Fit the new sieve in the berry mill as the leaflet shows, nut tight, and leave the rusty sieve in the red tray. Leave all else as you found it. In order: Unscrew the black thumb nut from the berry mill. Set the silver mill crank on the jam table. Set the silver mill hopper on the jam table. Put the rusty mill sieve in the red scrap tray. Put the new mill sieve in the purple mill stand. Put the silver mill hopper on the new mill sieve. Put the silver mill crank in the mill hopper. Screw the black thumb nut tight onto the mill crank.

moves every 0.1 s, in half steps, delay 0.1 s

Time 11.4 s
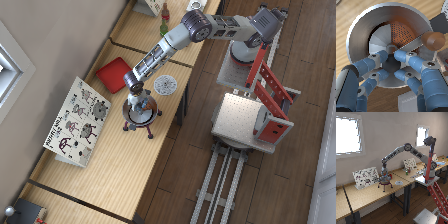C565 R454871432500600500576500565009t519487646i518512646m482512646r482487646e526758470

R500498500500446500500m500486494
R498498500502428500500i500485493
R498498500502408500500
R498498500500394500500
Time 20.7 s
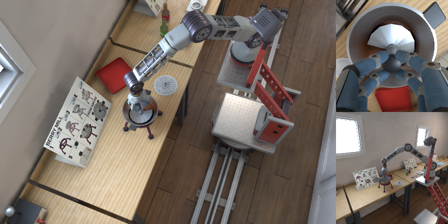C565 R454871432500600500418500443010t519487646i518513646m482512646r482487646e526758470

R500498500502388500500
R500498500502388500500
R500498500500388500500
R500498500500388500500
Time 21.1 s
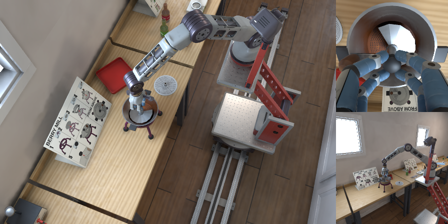C565 R454870432500600501481501402010t519487646i518513646m482512646r482487646e526758470

R500498500500388500500
R500498500502388500500
R500498500502388500500
R500498500500386500500
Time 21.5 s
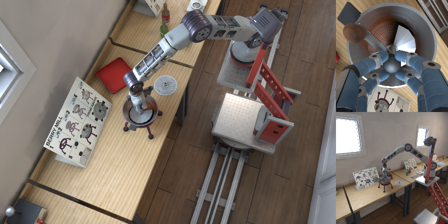C565 R454870432500600500555500416010t519487646i518513646m482512646r482487646e526758470

R500498500500386500500
R500498500500388500500
R500498500500388500500
R500498500500396500500
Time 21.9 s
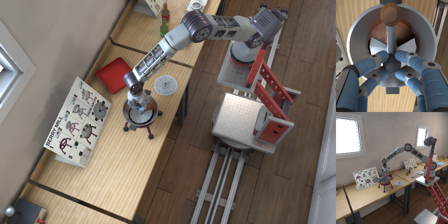C565 R454870432500600500598500479010t519487646i518513646m482512646r482487646e526758470

R500498500500430502500
Rt499506498i500488496m500491496r500510496
R500498500500494500500t499504498i500490496m500493497r500508497
hold
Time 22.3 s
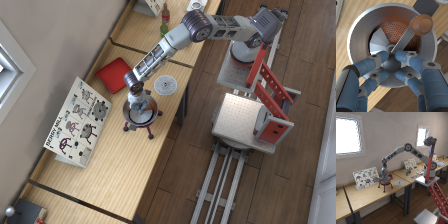C565 R454870432500600500596500529010t519487646i518513646m482512646r482487646e526758471

hold
R500498500500504500500t500503499i500495498m500496498r500504498
R500498500500508500500t500501500i500500501m500499500r500501500
R500498500500510500500t500499500i500501500m500501500r500499500
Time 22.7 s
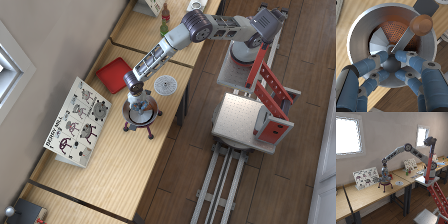C565 R454870432500600500596500528011t519486646i518513647m482513646r482487646e526758470

R500498500500512500500
R500500500500514500500t500499500i500501500m500501500r500499500
R500500500500520500500i500501500
R500500500500536500500t500495500i500505500m500505500r500494500
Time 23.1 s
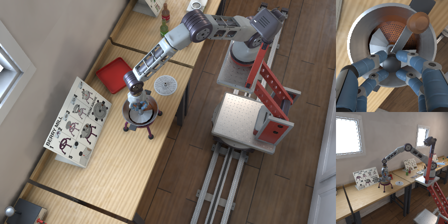C565 R454870432500600500598500520014t519485646i518515647m482515646r482485647e526758470

R500500500500554500500t500494500i500507499m500506500r500493500
R500500500500582500500
R500500500500604500500t500499500i500503500m500502500r500498500
R500500500500618500500i500500501
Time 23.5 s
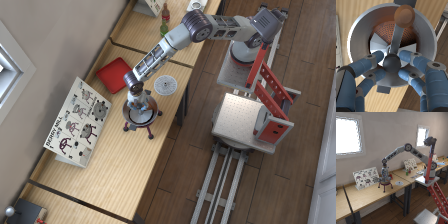C565 R454870432500600500599500484026t519479646i518521646m482520647r482479647e526758470

R500500500500622500500i500499500
R500500500500622500500
R500500500498620500500
R500500500498620500500
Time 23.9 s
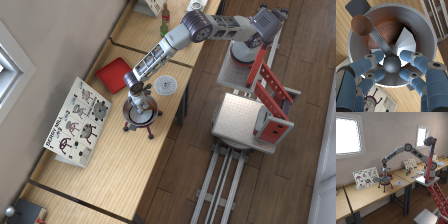C565 R454870432500600501555500417025t519480646i518521647m482521647r482479647e526758470

R500500500500622500500
R500502500500622500500
R500502500500622500500
R500500502498622500500
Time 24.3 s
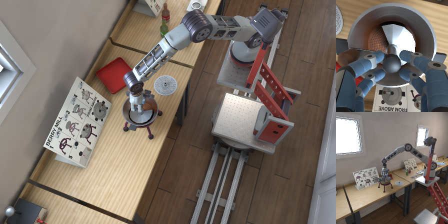C565 R454870432500600501476501403025t519480646i518520646m482521647r482479647e526758470

R500500500500622500500
R500500500500620500500
R500500498500620500500
R500500500498622500500
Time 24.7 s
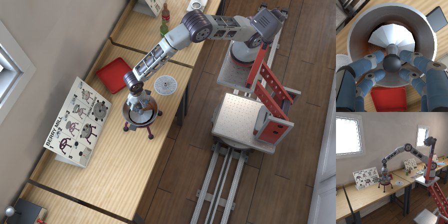C565 R454870432500600501412501453025t519480646i518520646m482521647r482479647e526758470

R500500500500622500500
R500500500500622500500
R500500500500620500500
R500500500500622502500
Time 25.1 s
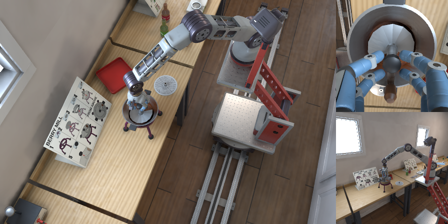C565 R454870432501600501406500535025t519480646i518520646m482521647r482479647e526759470

R500500500500622500500
R502500500500622500500
R500500500500620500500
R500500500500620502500
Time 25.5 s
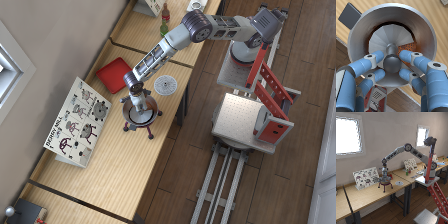C565 R454870432501600500463500593025t519480646i518520646m482521647r482479647e526758470

R500500500500614502500
R500500500500576500500
hold
hold
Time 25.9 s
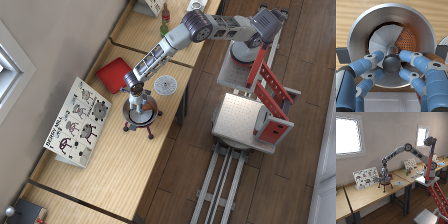C565 R454870432500600501534499594025t519480646i518520646m482521647r482479647e526758470

R500500500500500500500
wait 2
R500500500500496500500t500503500i500497500m500497500r500504500
R500500500500492500500t500505500i500495500m500495500r500505500
R500500500500490500500m500495500r500505500
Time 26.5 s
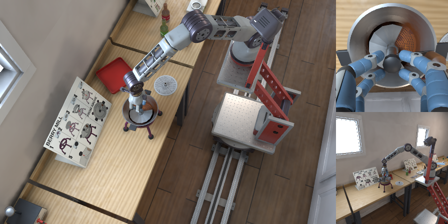C565 R454870432500600501535499594022t519481646i518519646m482519647r482481647e526758470

R500500500500488500500t500505500i500495500m500495500r500505500
R500500500500486500500t500504500i500495500m500495500r500505500
R500500500500480500500t500505500i500495500m500499500r500506500
R500500500500466500500t500502499i500497498m500497498r500504498
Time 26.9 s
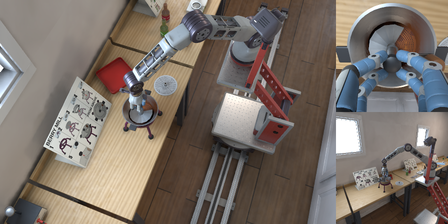C565 R454870432500600501527499596013t519486647i518515647m482515647r482485647e526758470

R500502500500446500500t500504497i500492496m500492496r500508496
R500502500500418500500t499507496i500487494m500486494r500513494
R500500500500394500500t499508497i500487495
R500498500500382500500m500488496
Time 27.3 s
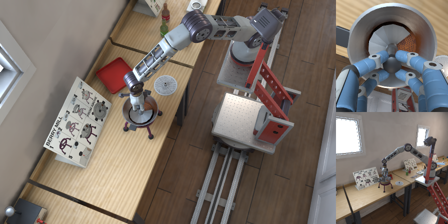C565 R454871432500600501483499599010t519488645i518513646m482513646r482487646e526758470

R500498500500380500500
R500498500500378500500
R500498500500378500500
R500500500500378500500
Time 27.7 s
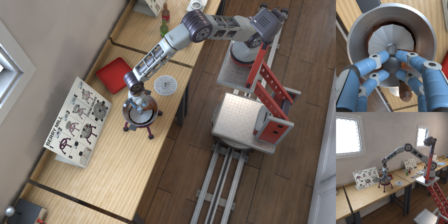C565 R454870432500600500416500554009t519488646i518513646m482513646r482487646e526758470

R500500500500378500500
R500498500502378500500
R500498500502380500500
R500500500500380500500
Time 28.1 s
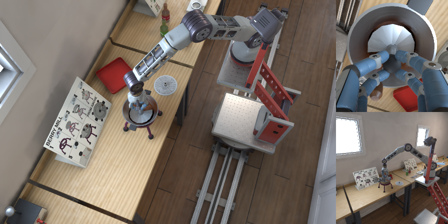C565 R454870432500600501404500473009t519488646i518513646m482513646r482487646e526758470

R500500500500378500500
R500498500500378500500
R500498500502378500500
R500500500502378500500
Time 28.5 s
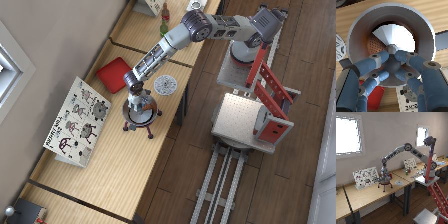C565 R454870432500600500455500411009t519488646i518513646m482513646r482487646e526758471

R500500500500378500500
R500498500500378500500
R500498500500380500500
R500498500502378500500
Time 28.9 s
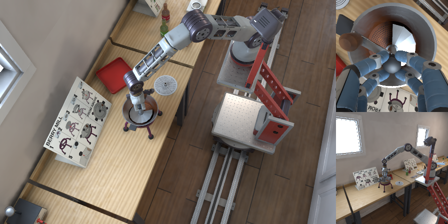C565 R454870432500600500537500407009t519488646i518513646m482513646r482487646e526758471

R500500500502378500500
R500500500500378500500
R500498500500380500500
R500498500500380500500
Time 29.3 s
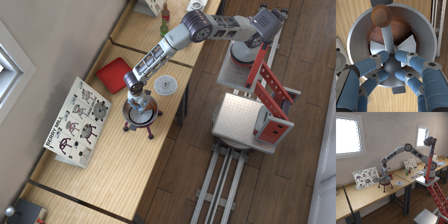C565 R454870432501600500594500465009t519488646i518513646m482513646r482487646e526758470

R500498500500386500500
R500500500500424500500
hold
R500498500500494500500
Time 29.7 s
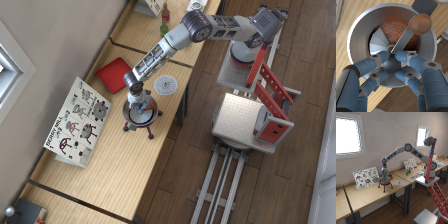C565 R454870432501600500596499528009t519488646i518513646m482513646r482487646e526758471

hold
hold
R500500500500504502500t500504499i500494498m500494498r500506498
R500500500500508502500t500499500i500499500m500499500r500501500
